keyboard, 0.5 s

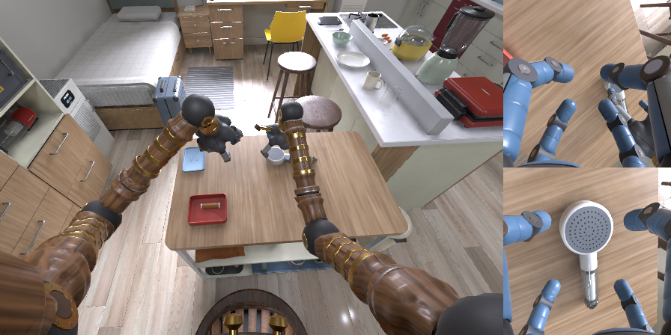R 127 746 681, -3 95 30, 83 -14 54, 119, tips 0 -69 179, 69 0 179, 0 69 179, -70 0 179. L -105 601 561, 10 90 42, -33 -37 87, 51, tips 0 35 179, 35 0 179, 0 -35 178, -35 0 179. Base. Head 2 53. Camera 860, 0 80 60, 100 0 0

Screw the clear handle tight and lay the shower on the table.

R> d5 r30 s29 i9 j2
